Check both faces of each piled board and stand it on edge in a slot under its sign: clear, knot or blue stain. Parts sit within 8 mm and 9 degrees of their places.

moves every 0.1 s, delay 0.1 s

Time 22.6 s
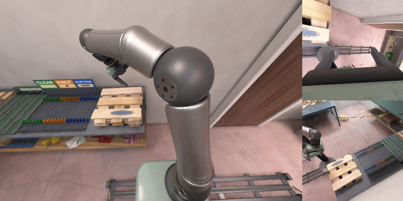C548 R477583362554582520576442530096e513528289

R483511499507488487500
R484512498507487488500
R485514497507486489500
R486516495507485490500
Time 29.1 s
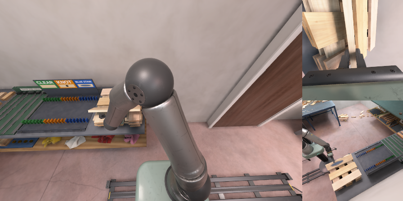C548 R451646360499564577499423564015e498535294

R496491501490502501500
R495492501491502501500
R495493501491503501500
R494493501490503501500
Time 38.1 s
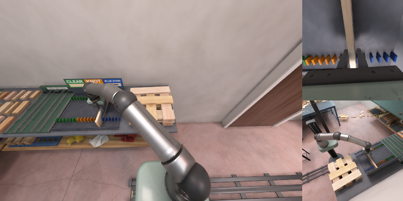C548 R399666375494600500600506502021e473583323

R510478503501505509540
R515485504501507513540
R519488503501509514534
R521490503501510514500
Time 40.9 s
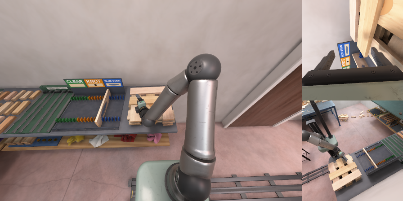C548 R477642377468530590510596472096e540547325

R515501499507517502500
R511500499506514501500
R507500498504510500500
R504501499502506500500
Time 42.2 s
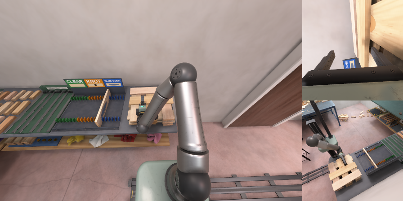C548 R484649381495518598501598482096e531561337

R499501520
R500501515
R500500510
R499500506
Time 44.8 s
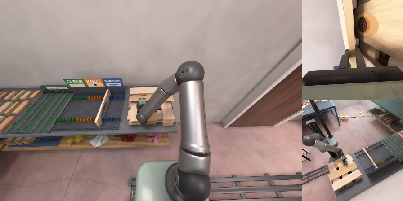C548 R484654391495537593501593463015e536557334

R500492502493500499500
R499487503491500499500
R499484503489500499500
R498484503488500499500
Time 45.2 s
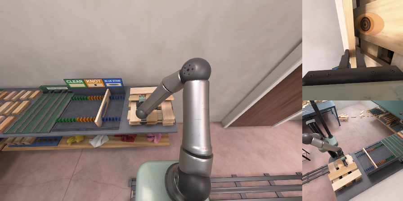C548 R483651391496547588502588453015e539551329

R497485504488500499500
R495486504488500499500
R496488504489500499500
R496490503491500499500
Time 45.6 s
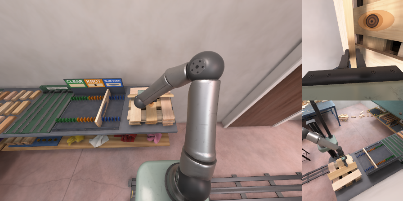C548 R482645393496563578502578437015e539542319

R496492504492500499500
R494493503492500499500
R494494503492500499500
R494494503492500499500
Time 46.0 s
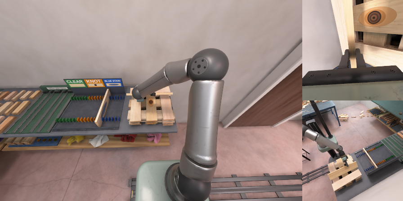C548 R480641395496573568502568427015e538539316

R494495504492500499500
R493495504492500499500
R491496504491499500500
R491496504490500500500
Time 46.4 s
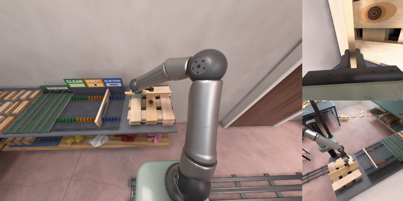C548 R477639396497581558502558419015e539540318

R490496506488500499500
R487495507486500499500
R487496507485500499500
R488497507485500499500
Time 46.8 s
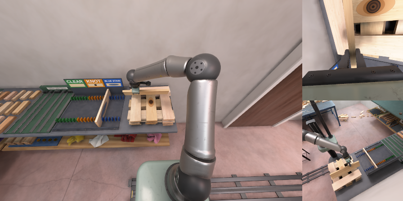C548 R472637399497591542502542409015e540547325

R491498505489499500500
R495499503493499500500
hold
hold
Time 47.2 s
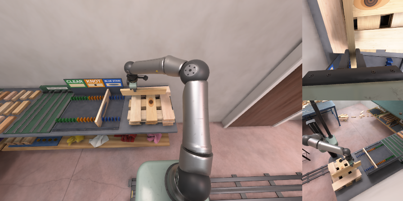C548 R468637401497597526503526404015e539555333

hold
hold
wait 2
R501500501
hold
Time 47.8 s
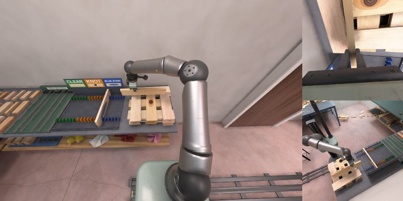C548 R468636401497597525503525403015e539555333

hold
hold
R501498498498499499500
R503498495495497499500
R506499491491494500500
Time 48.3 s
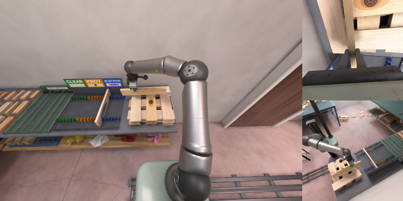C548 R469636401497597523504524403015e539556333

R508501489488492500500
R507507487487491499500
R506513488488491498500
R504516492492494498500
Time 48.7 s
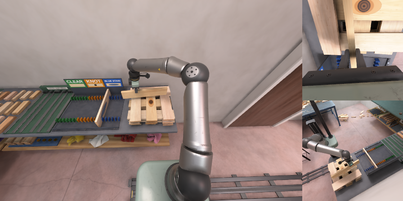C548 R471638396496600507515508401015e542560336

R502515497
R501512499499499500500
R501508499500500499500
R501504500501500496500
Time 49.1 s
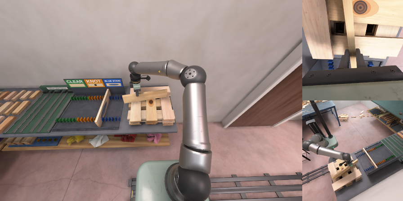C548 R472644394496600499521500402015e543565339

R500501500501500493500
R501501500502500489500
R501501500503500485500
R501501500504500482500
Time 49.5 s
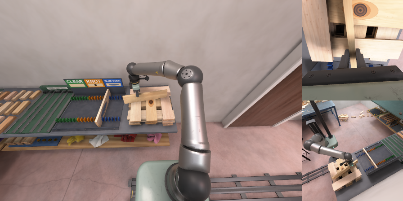C548 R473645394505600501520500402016e538564339

R501501500504500482500
R501501500503499483500
R501500500503500483500
R501501500504500482500
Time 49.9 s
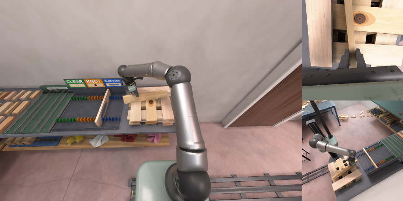C548 R473645394529595506521500402016e526564339

R501501500504500482500
R501501500503500483500
R501501500503500484500
R501500500503499487500
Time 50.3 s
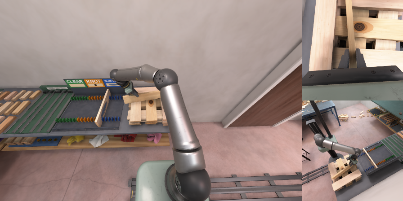C548 R474645394552585510520500402016e514568339

R500499500502499490500
R501493500501500494500
R501485500
R501479500
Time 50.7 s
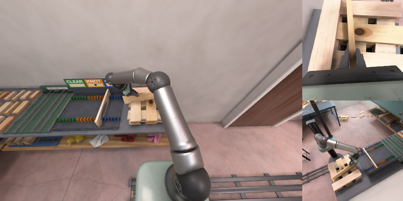C548 R474643394563576513521499402016e508570338

R500480500
R500488500
R500495500
hold
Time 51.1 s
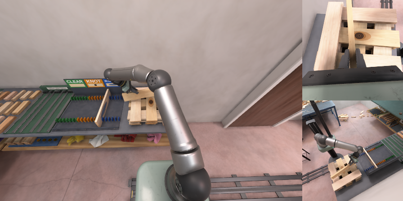C548 R474636394563576513521500402015e508567336

hold
hold
B500507500
B500520500
B500534499
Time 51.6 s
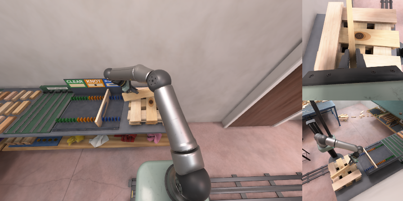C548 R474636394563576513521500402015e507567336

B500546499
B500554499
B500559499
B500559499
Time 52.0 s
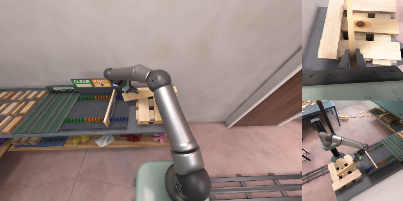C548 R474636394563576513521500402015e508567336

B500557499
B500550500
B500540500
B500528500
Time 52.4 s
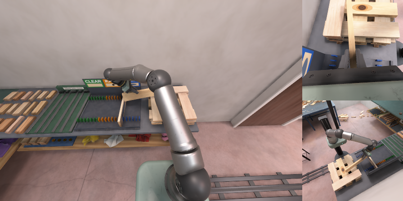C548 R474636394563576513521500402015e505567336

hold
hold
hold
hold
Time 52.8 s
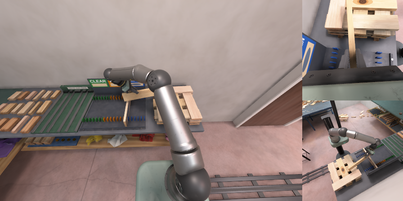C548 R474636394563576513521500402015e508567336

hold
hold
hold
R499499500
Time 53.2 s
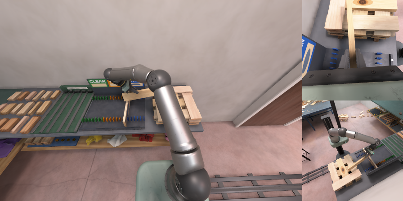C548 R474636394563576513521500402015e508567336

R494498499500497499500
R486496497501494499500
R473494493501490500500
R462493489500486500500
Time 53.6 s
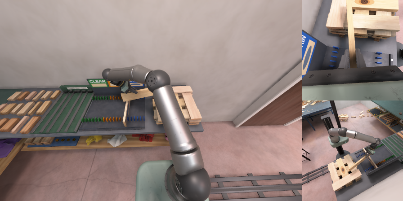C548 R471635394563576516525500403015e506567335

R454495486500483500500
R450497484501482500500
R449499483500482500500
R449501482500482500500
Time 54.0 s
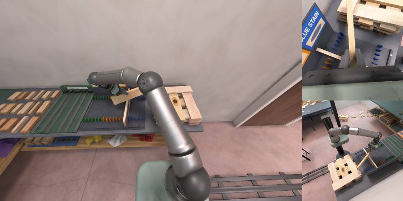C548 R452633388557576531548501412015e497566331

R449503482500482500500
R449503482500482500500
R449505483499482500500
R450506483499482500500
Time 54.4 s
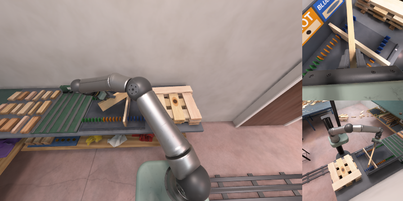C548 R432634382547577544568500426015e486569326

R449507483500482500500
R449508484500482500500
R448509486500482501500
R449510487500482501500
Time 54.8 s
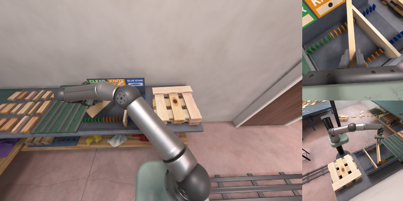C548 R407638374531578555587499451015e475576321

R450512489500481501500
R451513491500481501500
R453515495500482501500
R456517499500483502500
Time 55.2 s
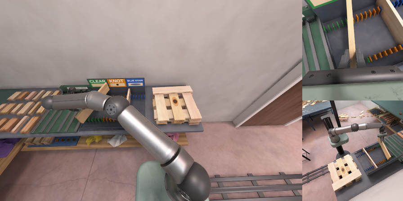C548 R384643369514579560597500478015e464585314

R465517504500486503500
R475515508500489503500
R485510507500493502500
R493506505501497502500
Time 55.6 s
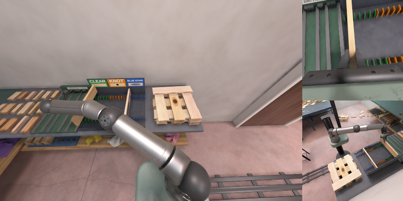C548 R369650369497579561600503500015e457597310

R498502503501499501500
hold
hold
R500499500501500501500
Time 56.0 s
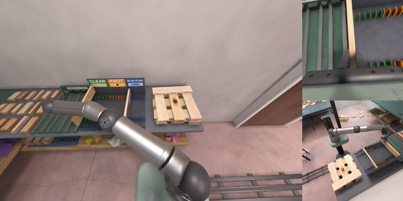C548 R367652371495579561600505503015e457599310

hold
hold
R500503502
R500507504500500500500
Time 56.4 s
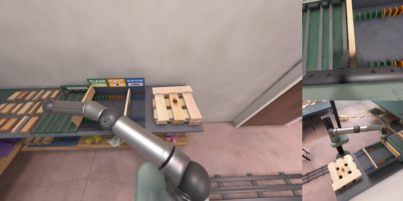C548 R367652371494579561600505503015e457598310

R500515506
R500522506
R500522505
R500518503
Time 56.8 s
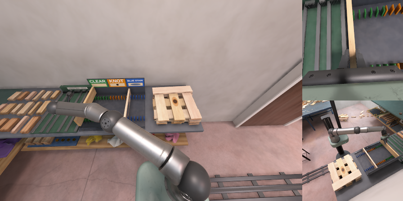C548 R367659373494579561600505503015e456603310

R500514501
R500512500
R500509500
R500505500
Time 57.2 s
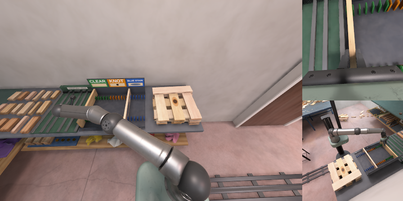C548 R367666374494579561600506503015e456607310

R500502500
hold
hold
R500502500500500500510
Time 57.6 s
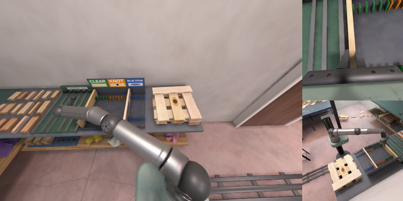C548 R367667374494579561600506503015e455608310

R500502500500500500506
hold
hold
R500499500
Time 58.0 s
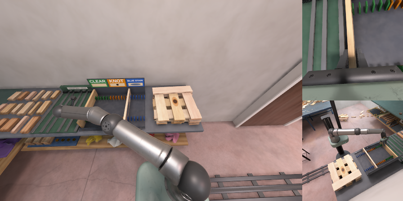C548 R367667374494579561600506503021e455608310

R500496500
R500487500
R501476500
R507473503500503501540
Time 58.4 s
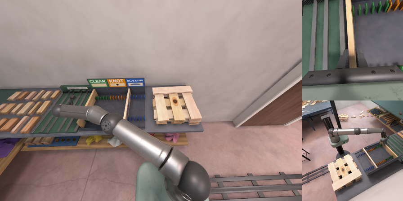C548 R367663374494579561600506503021e455607310

R517480506500507504540
R525487510501510506540
R531491511501511507534
R533494510501511508500
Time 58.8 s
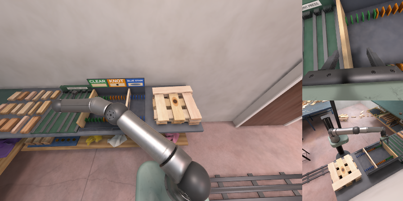C548 R375655377496578563599512492087e462595316

R536494510501511509500
R537495510501511509500
R539495510502511509500
R540496510502510509500
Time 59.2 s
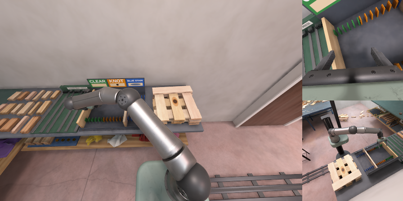C548 R391653382496576565594526476096e476582325

R542496511502510510500
R543496511503511510500
R543496510503510510500e532477506
R543496509503509510500e533479505
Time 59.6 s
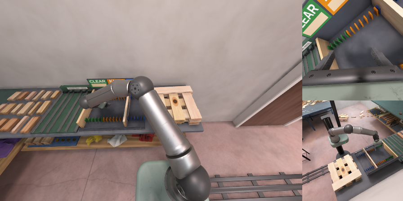C548 R409651386495572569584541464096e490570329

R545496510503509510500
R544496509504509510500
R544495509504509510500
R545496510504508510500
